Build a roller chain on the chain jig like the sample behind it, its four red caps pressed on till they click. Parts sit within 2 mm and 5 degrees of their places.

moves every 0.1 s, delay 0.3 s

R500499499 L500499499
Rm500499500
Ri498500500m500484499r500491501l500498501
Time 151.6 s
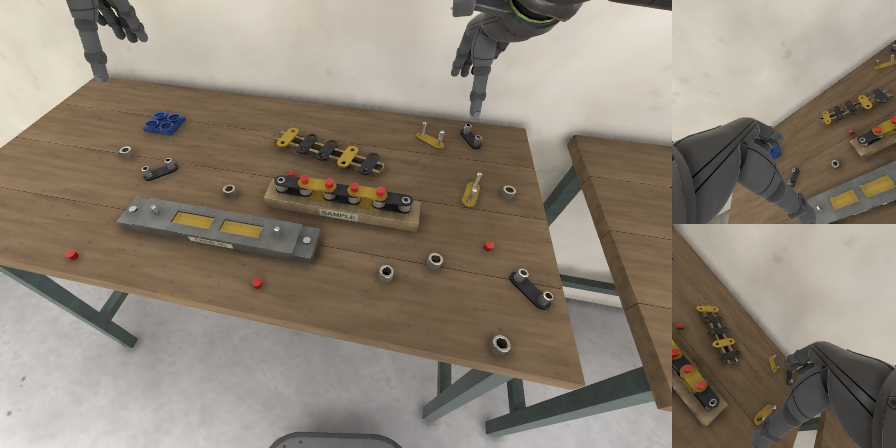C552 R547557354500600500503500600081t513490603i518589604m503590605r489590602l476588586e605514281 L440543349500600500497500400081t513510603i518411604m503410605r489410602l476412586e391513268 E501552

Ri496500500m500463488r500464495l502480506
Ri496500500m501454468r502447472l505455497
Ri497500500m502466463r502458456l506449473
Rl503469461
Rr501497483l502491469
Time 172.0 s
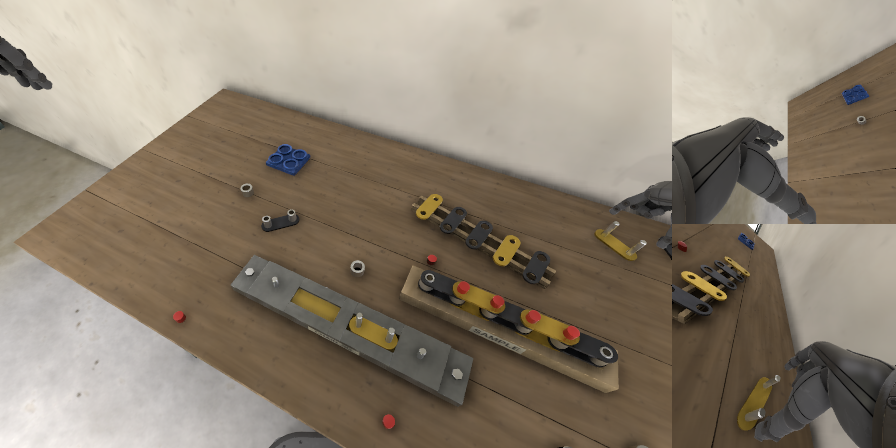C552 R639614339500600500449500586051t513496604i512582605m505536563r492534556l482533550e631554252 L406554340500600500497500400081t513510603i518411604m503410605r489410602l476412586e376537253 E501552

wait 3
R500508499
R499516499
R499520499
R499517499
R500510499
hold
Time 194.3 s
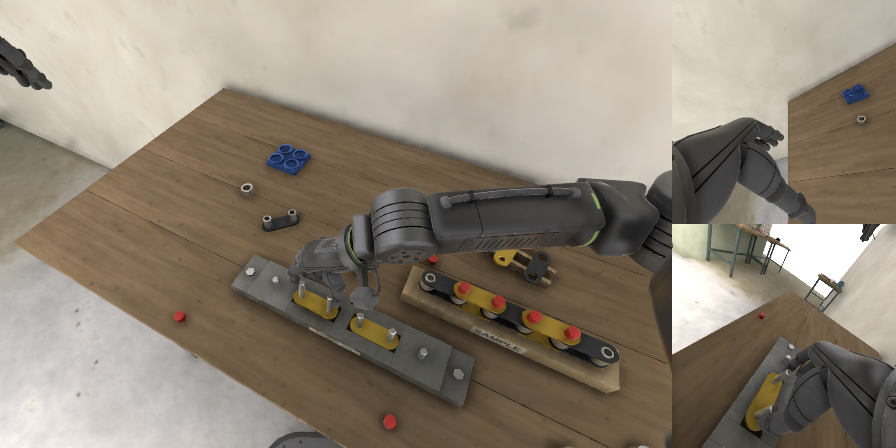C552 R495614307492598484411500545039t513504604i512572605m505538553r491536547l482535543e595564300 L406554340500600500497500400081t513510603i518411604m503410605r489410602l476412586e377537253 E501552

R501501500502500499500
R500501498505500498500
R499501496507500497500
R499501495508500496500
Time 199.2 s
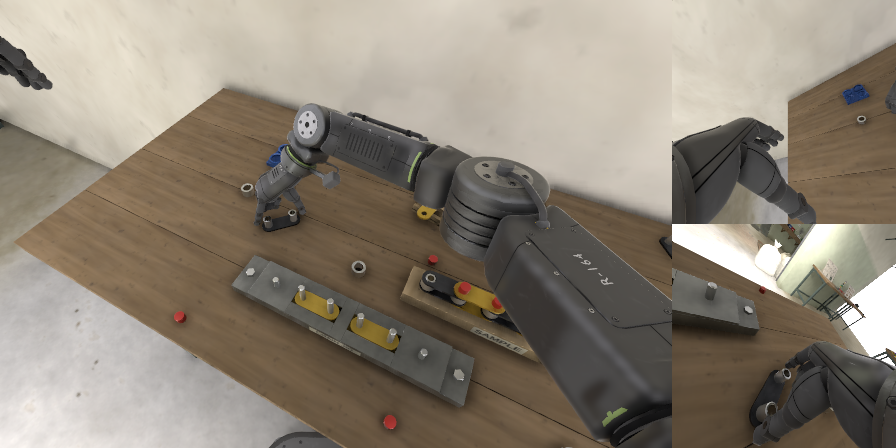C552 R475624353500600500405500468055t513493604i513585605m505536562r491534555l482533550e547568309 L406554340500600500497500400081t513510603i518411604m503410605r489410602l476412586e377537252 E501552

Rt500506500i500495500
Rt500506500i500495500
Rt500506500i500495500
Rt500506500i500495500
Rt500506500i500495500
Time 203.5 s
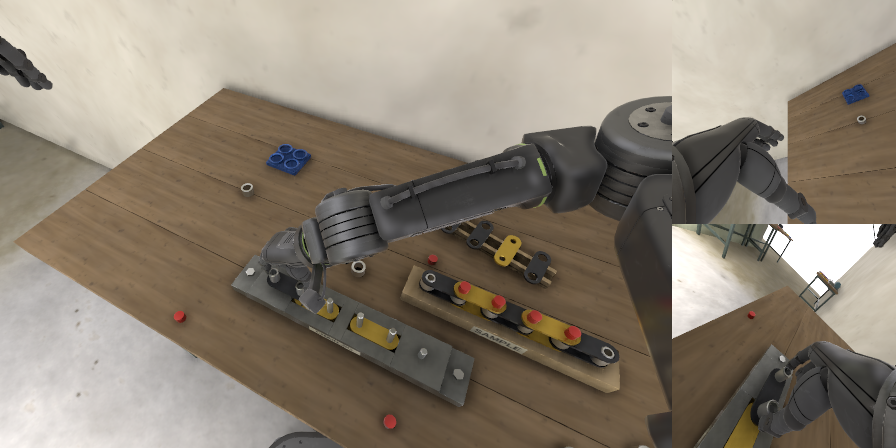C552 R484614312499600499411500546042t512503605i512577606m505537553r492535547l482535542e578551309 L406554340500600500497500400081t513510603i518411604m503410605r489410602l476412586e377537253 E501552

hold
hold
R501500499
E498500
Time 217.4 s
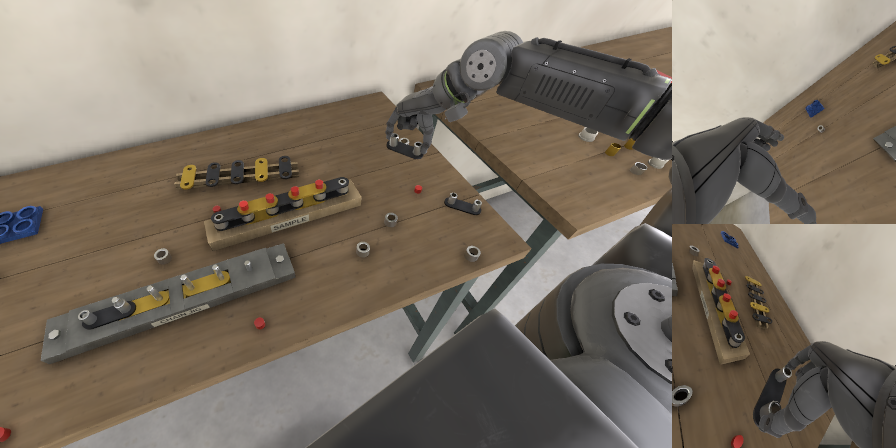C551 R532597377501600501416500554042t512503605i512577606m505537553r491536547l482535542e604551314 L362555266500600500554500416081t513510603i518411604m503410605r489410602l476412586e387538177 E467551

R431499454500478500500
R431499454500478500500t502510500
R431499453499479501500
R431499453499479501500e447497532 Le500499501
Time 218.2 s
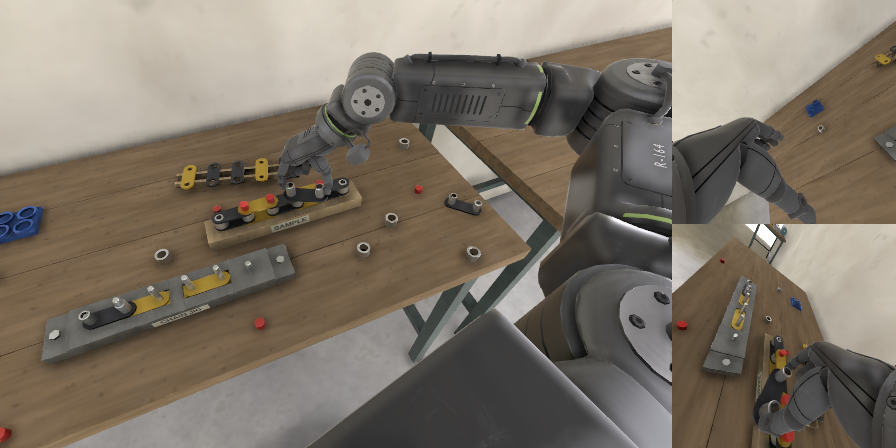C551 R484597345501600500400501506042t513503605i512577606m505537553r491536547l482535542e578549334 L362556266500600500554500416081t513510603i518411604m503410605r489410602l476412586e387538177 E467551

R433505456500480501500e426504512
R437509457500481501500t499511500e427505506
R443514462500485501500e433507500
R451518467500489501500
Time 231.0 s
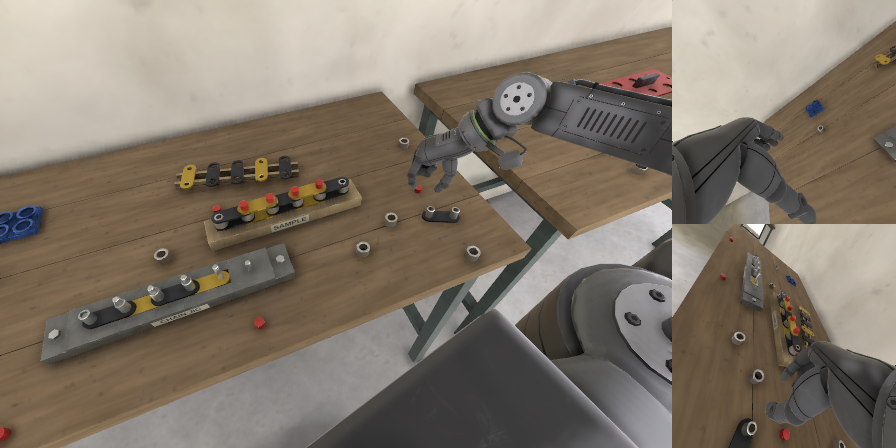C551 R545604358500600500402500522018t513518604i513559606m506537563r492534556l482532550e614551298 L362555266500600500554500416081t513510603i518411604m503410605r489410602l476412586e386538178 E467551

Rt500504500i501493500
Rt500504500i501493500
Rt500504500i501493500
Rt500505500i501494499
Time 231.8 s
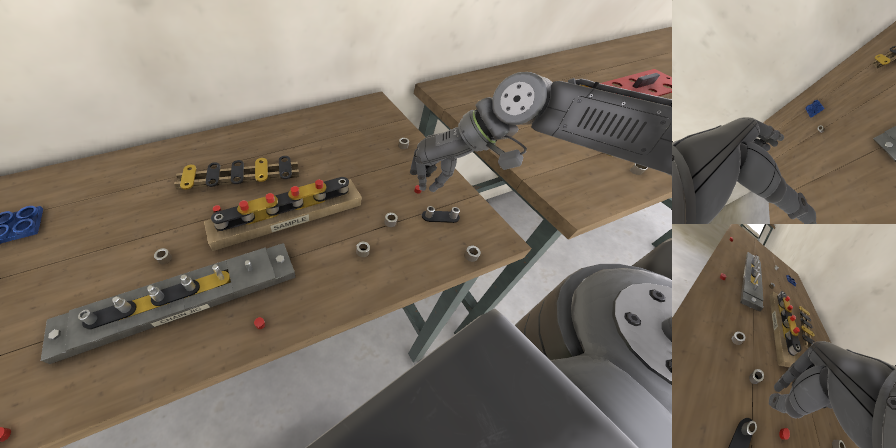C551 R545604358500600500402500522000t513529605i515541605m506537563r492534556l482532550e614551298 L362555266500600500554500416081t513510603i518411604m503410605r489410602l476412586e386538178 E467551

R509497501500499500500t500496499i498514501
R518496503500497500500t500489499i498518501
R526499505500495500500t500484500i499518499
R529507506500493500500t500482500i500517499
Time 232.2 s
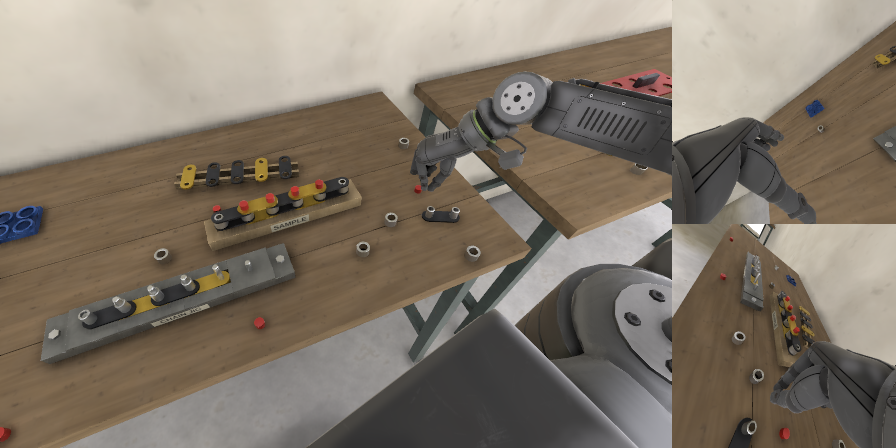C551 R545604358500600500402500522000t513531605i514546606m506537563r492534556l482532550e614551298 L362555266500600500554500416081t513510603i518411604m503410605r489410602l476412586e386538178 E467551

R527521505500491500500t500482500i500517499
R521533504500489500500t500482500i500518500
R514535502500491500500t500483500i500517500
R509530501500494500500
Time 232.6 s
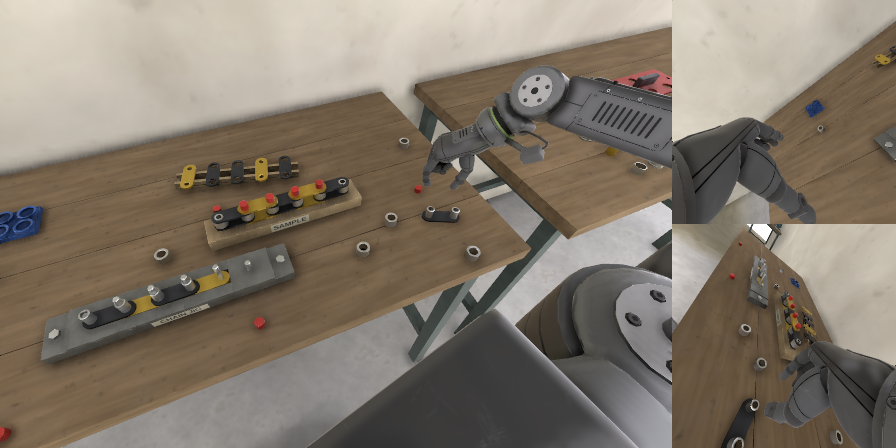C551 R554606360500600500401500514030t513510605i513568605m506537563r492534556l482532550e615551296 L362555266500600500554500416081t513510603i518411604m503410605r489410602l476412586e386538178 E467551

R505520500500497500500
R503512499
R501505499
R500502499
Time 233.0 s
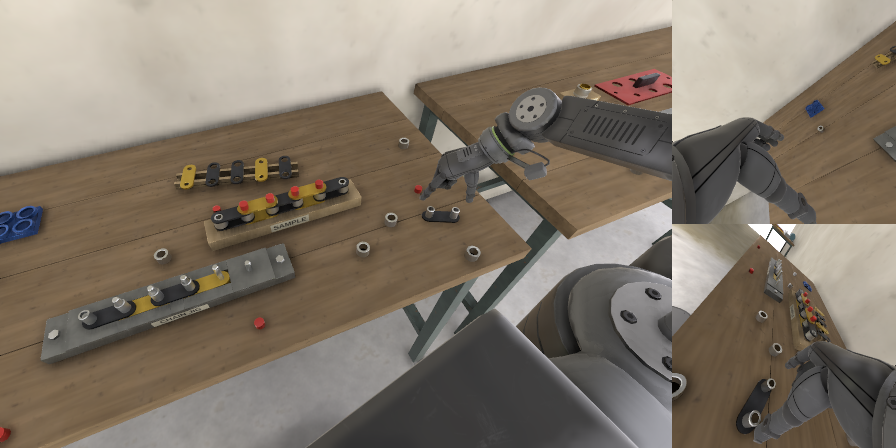C551 R558617361500600500400500506055t513494605i513585605m506537563r492534556l482532550e613552299 L362555266500600500554500416081t513510603i518411604m503410605r489410602l476412586e386538178 E467551

hold
hold
hold
hold
hold
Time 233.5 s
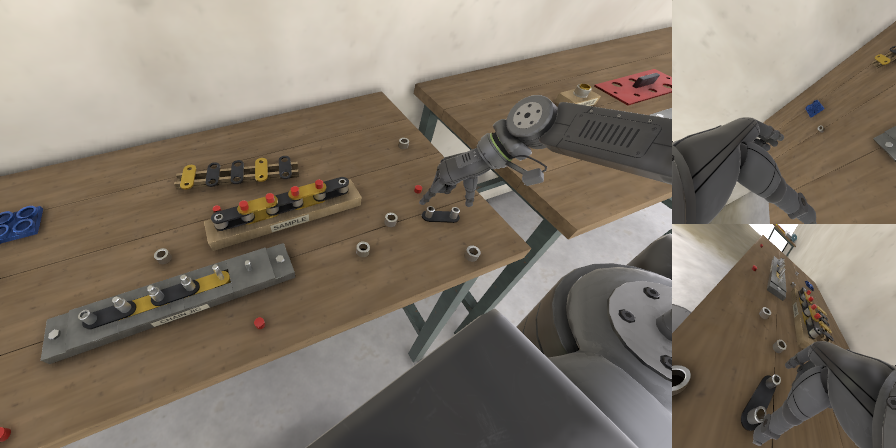C551 R558619361500600500400500505055t513493604i513585605m506537563r492534556l482532550e613552300 L362555266500600500554500416081t513510603i518411604m503410605r489410602l476412586e386538178 E467551

hold
R500508499
R500515499
R500519499
R501516499
R501510499
hold
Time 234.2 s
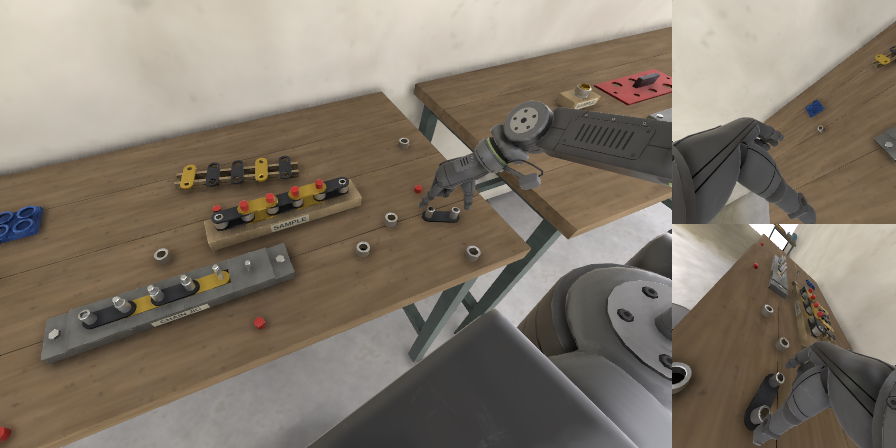C551 R558623361500600500400500505055t513493604i513585605m506537563r492534556l482532550e612552301 L362555266500600500554500416081t513510603i518411604m503410605r489410602l476412586e386538178 E467551

hold
hold
Rt500503500i500497500
Rt500505500i500495500
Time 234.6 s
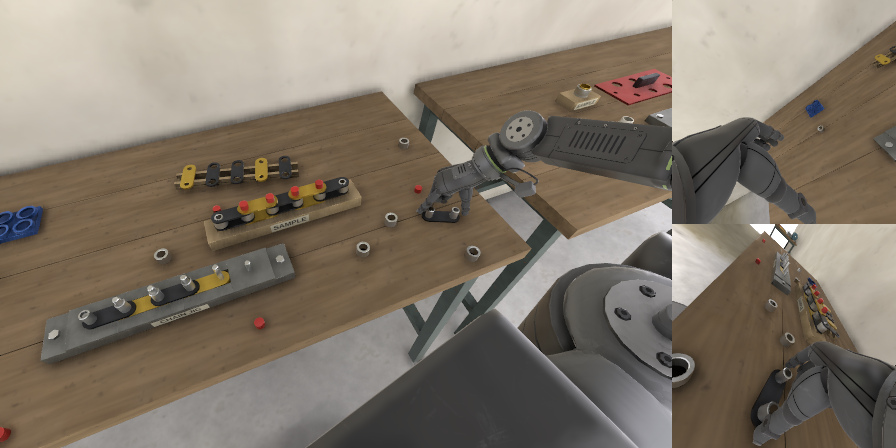C551 R558625361500600500400500505055t513493604i513585605m506537563r492534556l482532550e612552302 L362555266500600500554500416081t513510603i518411604m503410605r489410602l476412586e386538178 E467551

Ri500495500
Rt500504500i500495500
Rt500504500i500495500
Rt500505500i500495500
Rt499500500i500499500
Rt500504501i500495501m500500499r500500499
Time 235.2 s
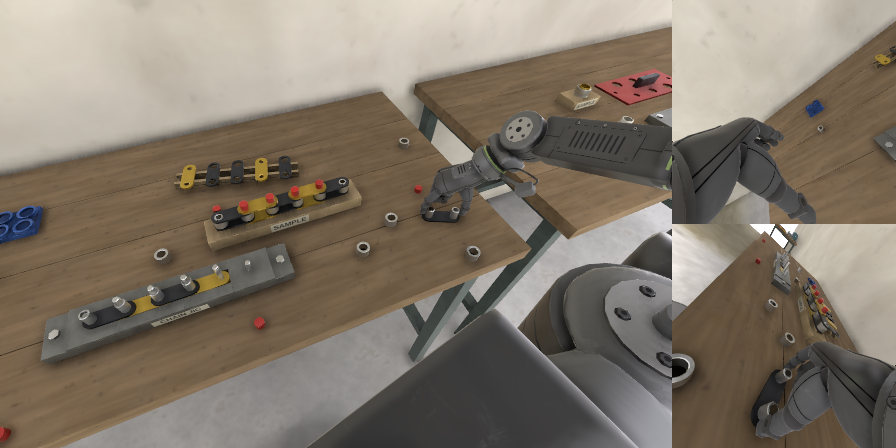C551 R558625361500600500400500505045t512500604i513577605m506537563r492534556l482532550e612552302 L362555266500600500554500416081t513510603i518411604m503410605r489410602l476412586e386538178 E467551

Rt500509501i500490501m500500497r500500497l501500498
Rt500512501i500488501
R500498499i500489500m500500497l501500498
R498492498t501511500m500500497r500500498l501500498
R494484497500499500500r500500498
R484472493500498500500m500500497r500500498l500500498
R475464490500497500500
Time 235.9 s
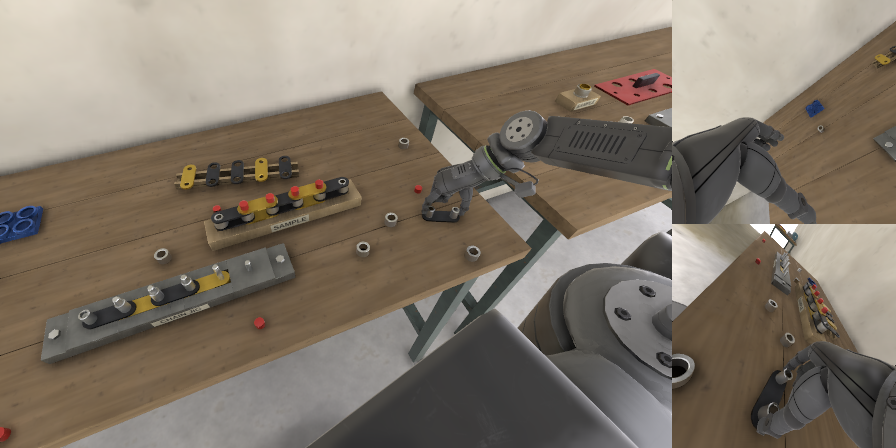C551 R558625361500600500400500505043t512501605i513576606m506537560r492534553l483532548e612552302 L362555266500600500554500416081t513510603i518411604m503410605r489410602l476412586e386538178 E467551

R469462487500496500500m500500498r500500498l500500498
R466465486500495500500t500510500m500500498r500500498
R462471485500494500500
R457476483500493500500i501490500m500500498r500501498l500501499
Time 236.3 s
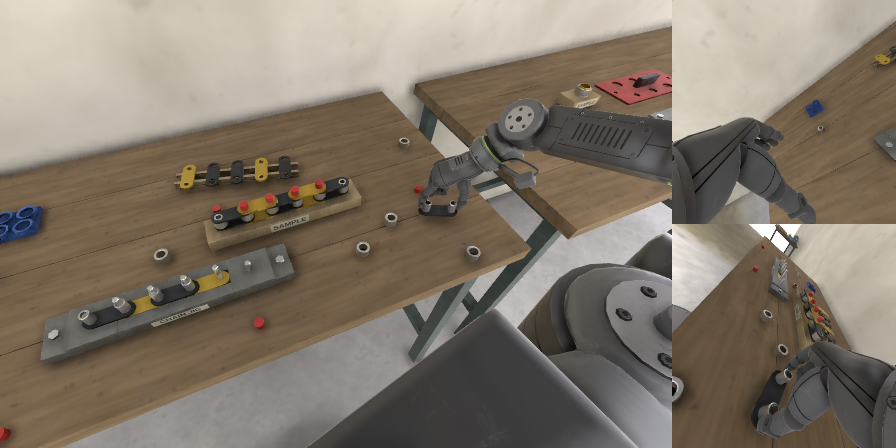C551 R552616358500600500400500503043t513501605i512575606m506537556r492534551l483532546e613551300 L362555266500600500554500416081t513510603i518411604m503410605r489410602l476412586e386538178 E467551

R452481481500493500500
R446486478500492500500
R439491476500492501500
R433495473500491501500t499511501m500501499r499501499l500501499
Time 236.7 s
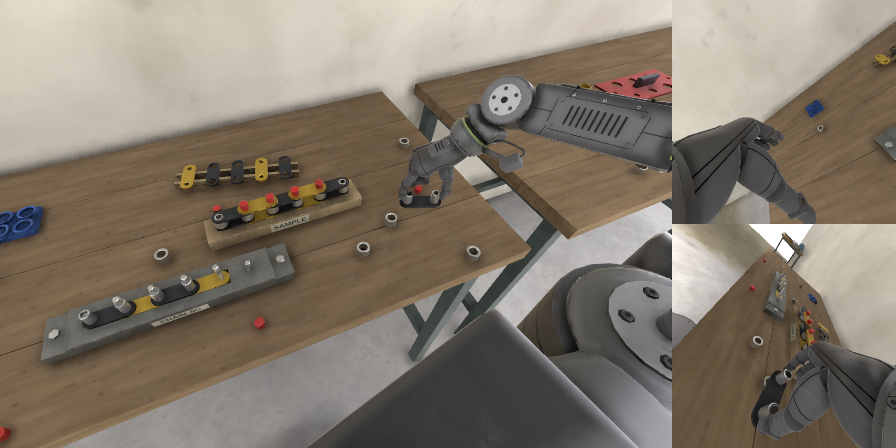C551 R539606353501600500400501496043t513501604i513575605m506537554r492534549l482533544e611551304 L362555266500600500554500416081t513510603i518411604m503410605r489410602l476412586e386538178 E467551

R428497472500490501500e464501543
R426499471500490501500e456499546
R425499470500490501500e447498547
R424500470500489501500e440497545
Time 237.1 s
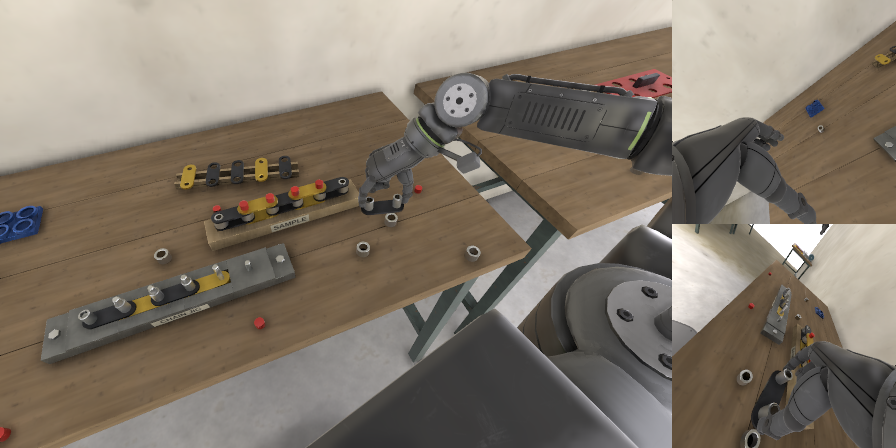C551 R518603345501600500401501486043t512501604i513575605m506538553r492535548l482534543e602552316 L362555266500600500554500416081t513510603i518411604m503410605r489410602l476412586e386538178 E467551

R424500470500489501500
R424501470500490501500t501511500r500501499l500501500
R427503471500491501500
R432506473500492501500e429502522
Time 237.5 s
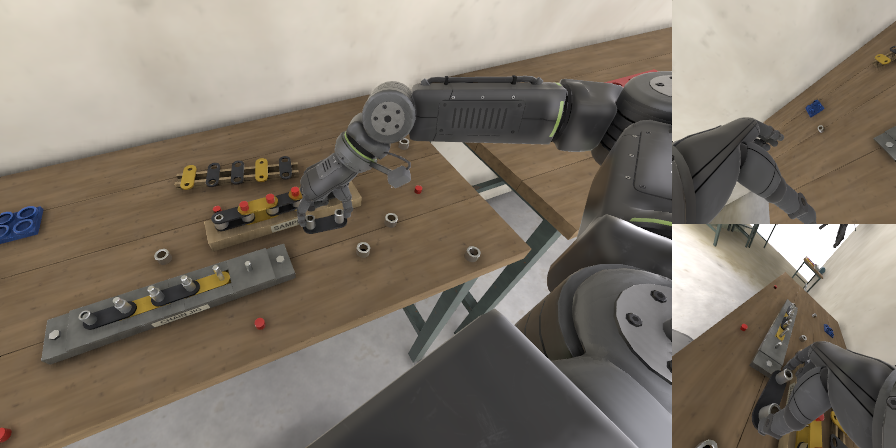C551 R492603335501600500404501473043t512501605i513575605m506538552r491535547l482534543e583551331 L362555266500600500554500416081t513510603i518411604m503410605r489410602l476412586e387539178 E467551

R445508478e441501514
R460508483500497501500
R477508491
R490507496t501511500i500488500
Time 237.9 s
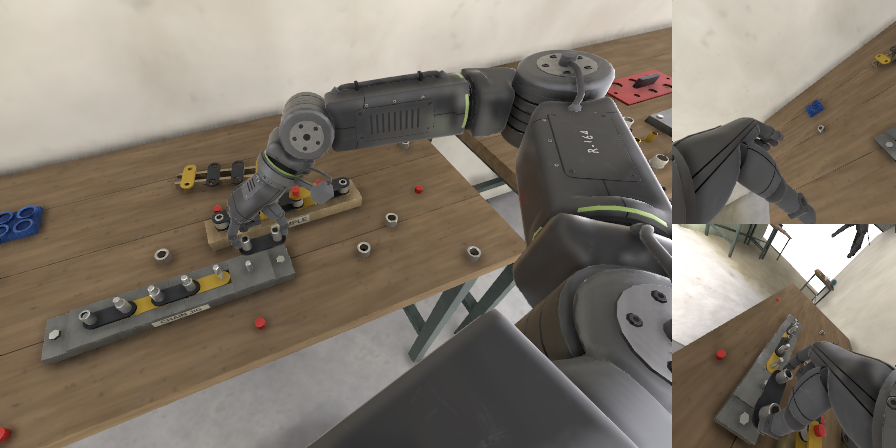C551 R467605326501600500407501463043t512501604i513576605m506538552r491536547l482535543e559551340 L362556266500600500554500416081t513510603i518411604m503410605r489410602l476412586e387539177 E467551

hold
R500502500
hold
hold
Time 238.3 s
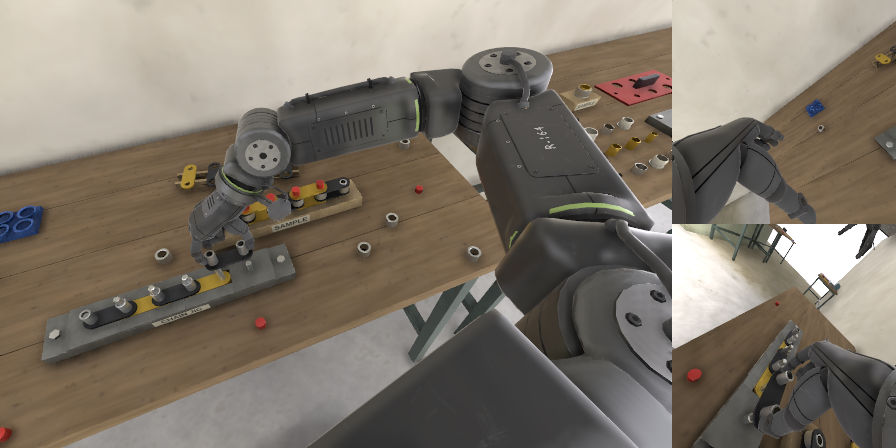C551 R459608323500600500408500461042t512502604i513575605m506538552r491536547l482535543e552552341 L362555266500600500554500416081t513510603i518411604m503410605r489410602l476412586e387539177 E467551

hold
hold
hold
R502499500
R503499500
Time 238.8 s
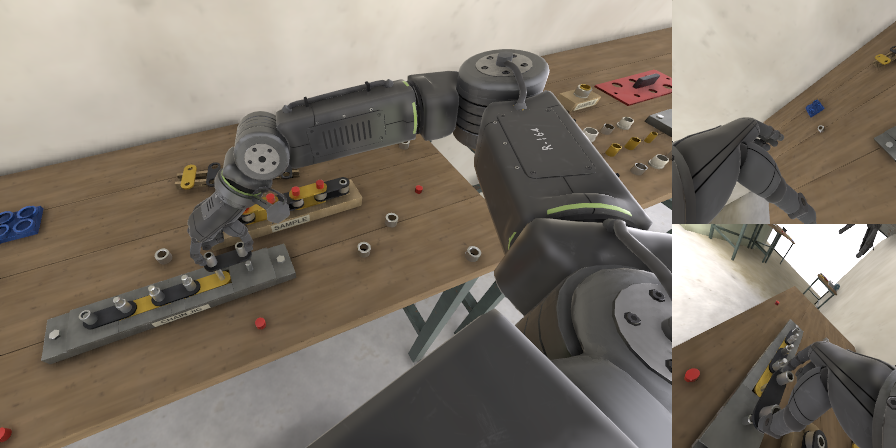C551 R458608323500600500408500462042t513502604i512575605m506538552r491536547l482535543e552552341 L362555266500600500554500416081t513510603i518411604m503410605r489410602l476412586e387539177 E467551

hold
hold
hold
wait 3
R502500497506500502500
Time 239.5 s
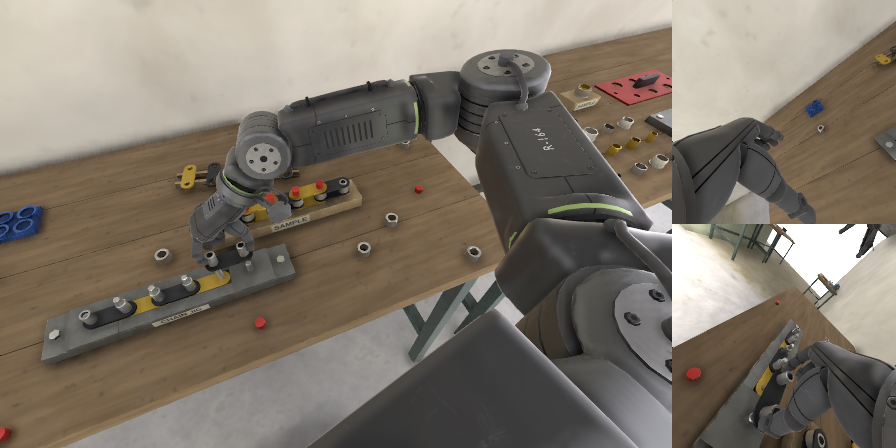C551 R459608323500600500408500462042t513502604i512575605m506538552r491536547l482535543e553552341 L362555266500600500554500416081t513510603i518411604m503410605r489410602l476412586e387539177 E467551

R503500495510500505500
R503500495509500505500
R503500497
R502503499
R501507500
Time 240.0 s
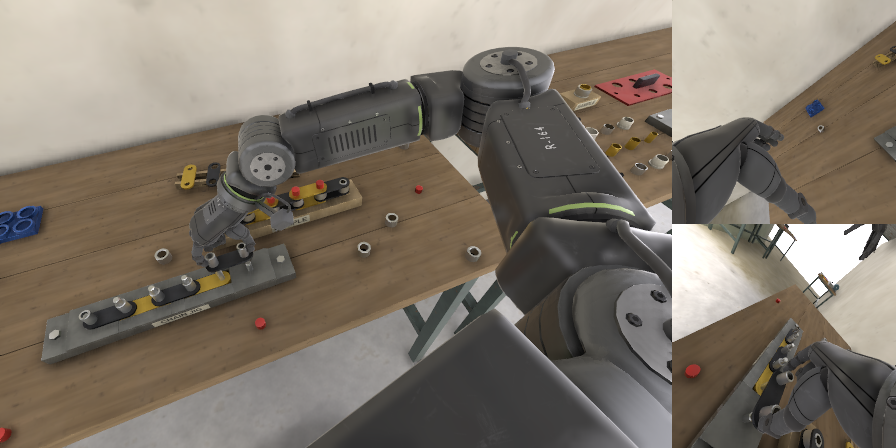C551 R459608322496600508408499462042t513502604i512575605m506538552r491536547l482535543e554552341 L362555266500600500554500416081t513510603i518411604m503410605r489410602l476412586e387539177 E467551

R501512500
R501515499
R501518499
R501519499
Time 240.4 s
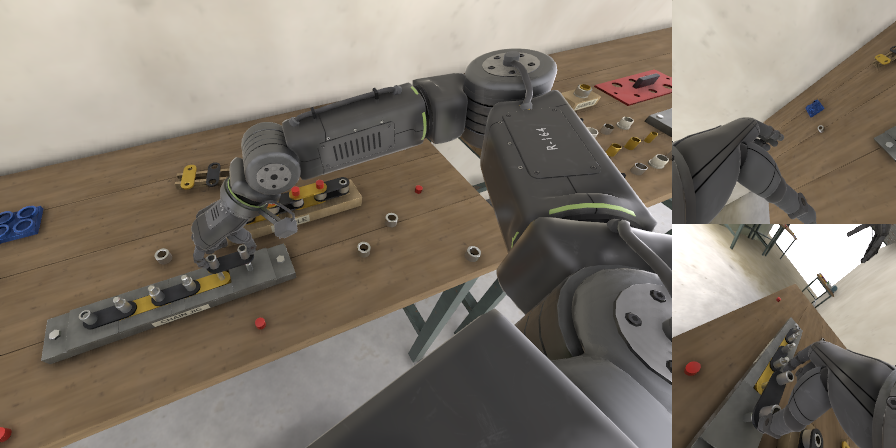C551 R459610322495599509408499462042t513502604i512575605m506538552r491536547l482535543e554552341 L362555266500600500554500416081t513510603i518411604m503410605r489410602l476412586e387539177 E467551

R501517499
R501514500e497505500
R502509500e498502500
hold
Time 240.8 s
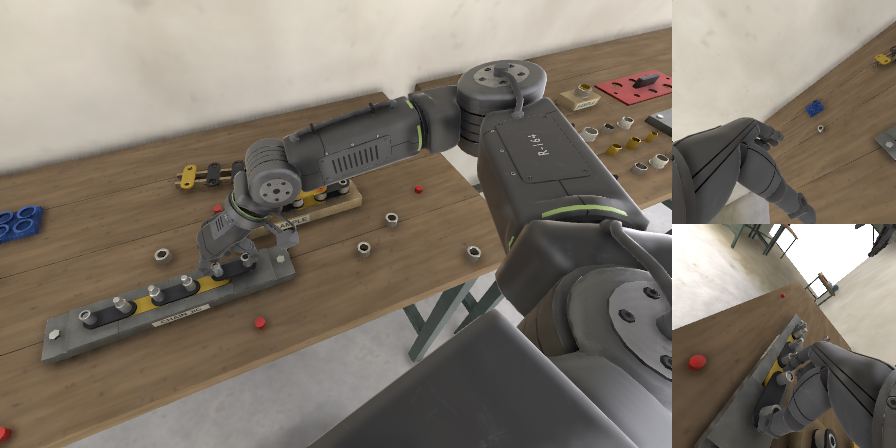C551 R459616322495599509408499462042t513502604i512575605m506538552r491536547l482535543e553555341 L362555266500600500554500416081t513510603i518411604m503410605r489410602l476412586e387539177 E467551

hold
hold
R501501500t500506500i501494500
Rt501500500i501500500
Rt500499500i500501500
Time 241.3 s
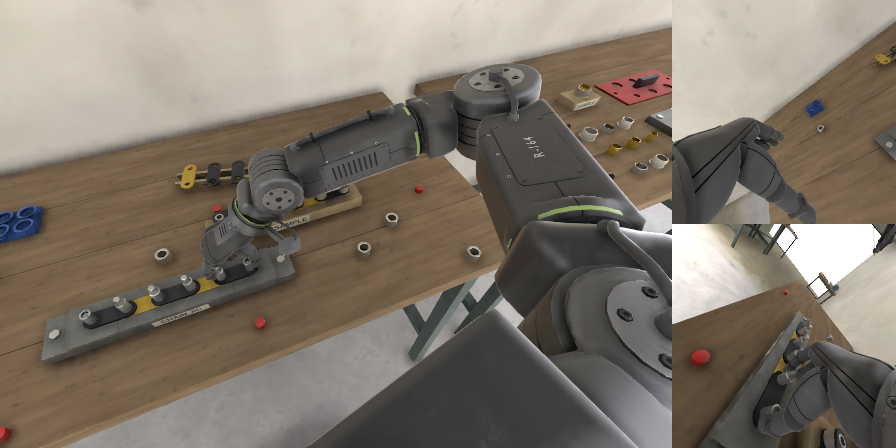C551 R459619322495599509408499462042t513502604i512575605m506538552r491536547l482535543e553556341 L362555266500600500554500416081t513510603i518411604m503410605r489410602l476412586e387539178 E467551

R501499499t500498500i500501500
Rt500498500i500502500
R501496499t500497500i500503500
R501489500t500495500i500506500m500499504r500499503l500498502
R502480500i500505500m500498506l500499502
R508471503500501500500m500499507r500498506l501498505
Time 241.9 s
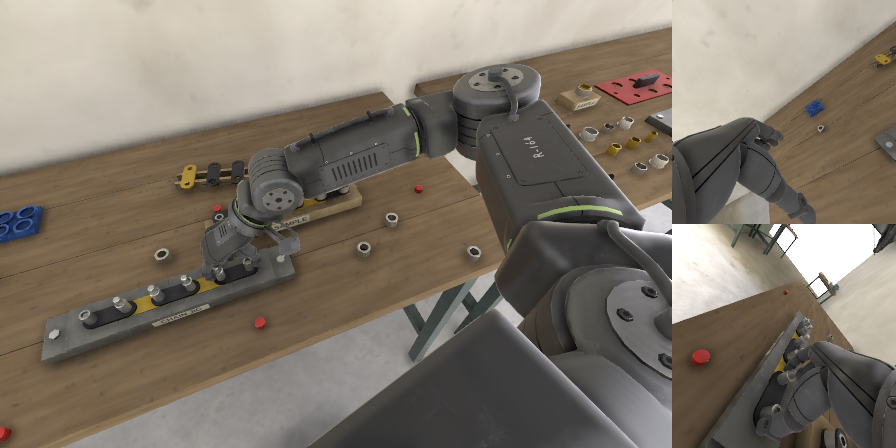C551 R459620322495599509408499462046t513500604i513577605m506538552r491536547l482535543e553557341 L362555266500600500554500416081t513510603i518411604m503410605r489410602l476412586e387539177 E467551

R516466506i500501500m500500505r500500503l500500503
R527469512500503500500m500500504r500500503l500500502
R537476517499504499500l500500501
R551485524498506499500r500500502l500500501e551493486 Le500498501
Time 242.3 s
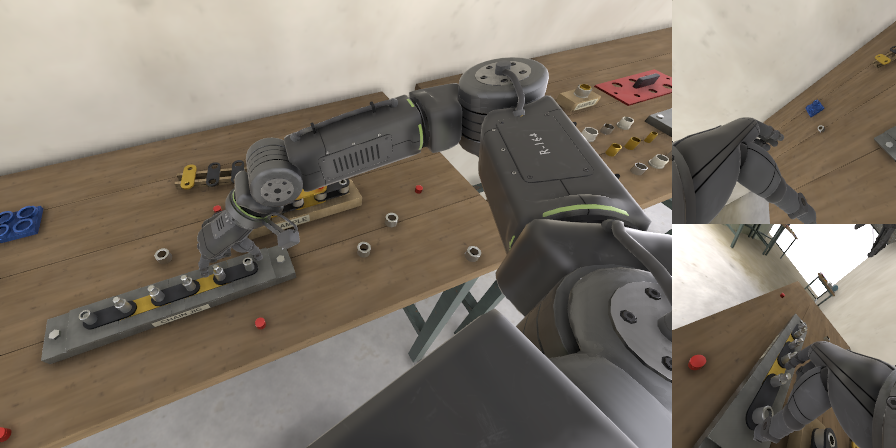C551 R461612323495599509407499462053t513495604i513583605m506536559r491534551l482533547e556553340 L362555266500600500554500416081t513510603i518411604m503410605r489410602l476412586e387539177 E467551

R562490529497508499500l500500501e561496478
R570495534497509499500l501500501e567499471
R574498535497510498500r500499501e564502466
R575499536497510498500l501500501
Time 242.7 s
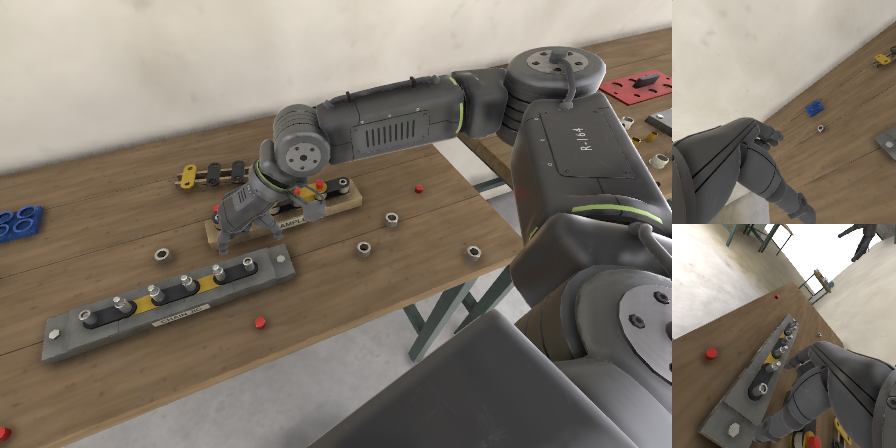C551 R474605329496600508406499467053t513495604i513584605m506536562r491535554l481533548e573550336 L362555266500600500554500416081t513510603i518411604m503410605r489410602l476412586e387538177 E467551

R575501536497510498500
R573503535497510499500r500500501
R569506532497509499500l500499501
R560509528498508499500
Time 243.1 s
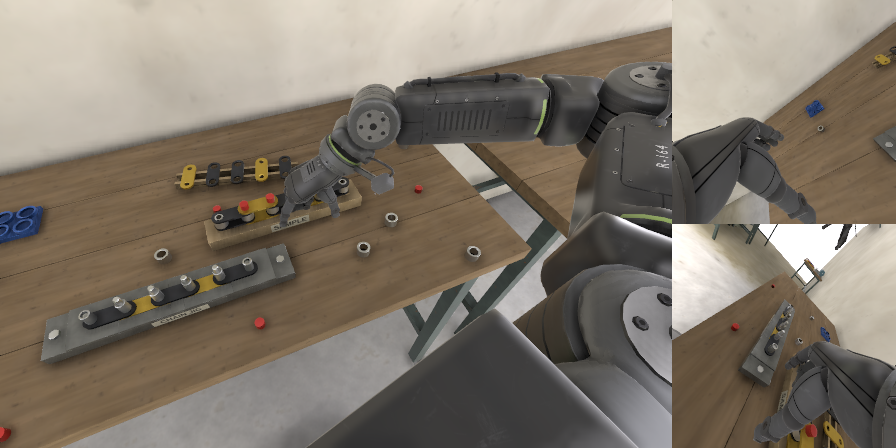C551 R495604339498600505403499477053t513495604i513584605m506536562r492534555l482533549e589550327 L362555266500600500554500416081t513510603i518411604m503410605r489410602l476412586e387538177 E467551

R550514523498507498500
R538520518498506498500
R528526513499504499500
R520529510500503499500
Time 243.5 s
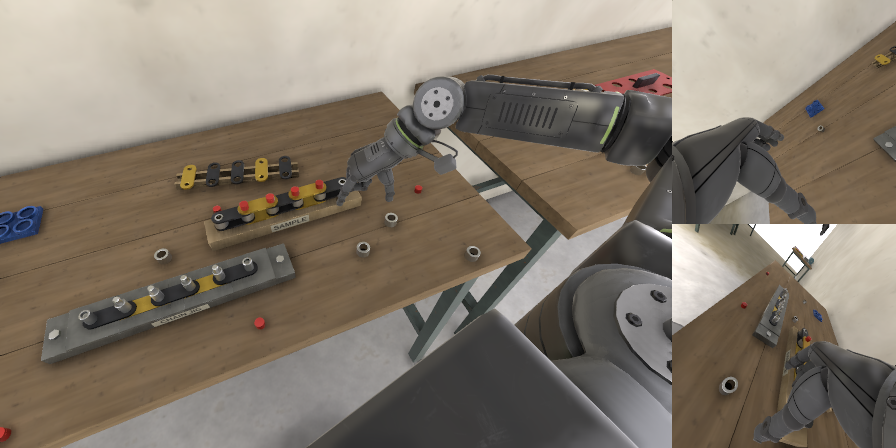C551 R520606352499600502401499489053t513495604i513584605m506536562r492534556l482533550e604552313 L362555266500600500554500416081t513510603i518411604m503410605r489410602l476412586e386538178 E467551

R515529507
R510523504
R505516501
R502508500500500500500
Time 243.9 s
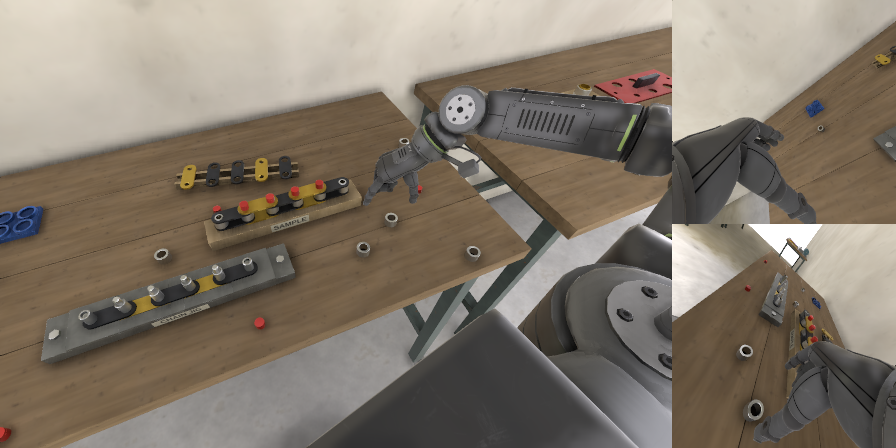C551 R530615357500600500400500494053t513495604i513584605m506536562r492534556l482532550e605552312 L362555266500600500554500416081t513510603i518411604m503410605r489410602l476412586e386538178 E467551

hold
hold
hold
hold
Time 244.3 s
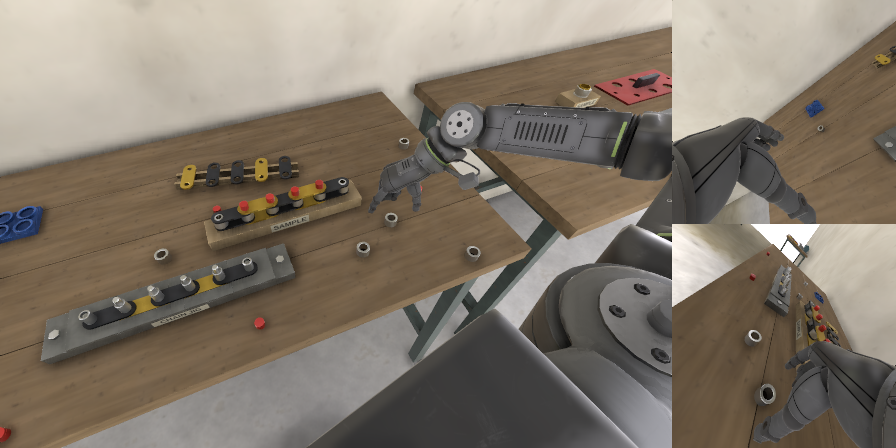C551 R532620357500600500400500494053t513495604i513584605m506536562r492534556l482532550e605553312 L362555266500600500554500416081t513510603i518411604m503410605r489410602l476412586e386538177 E467551

hold
R500499499
R499499498
hold
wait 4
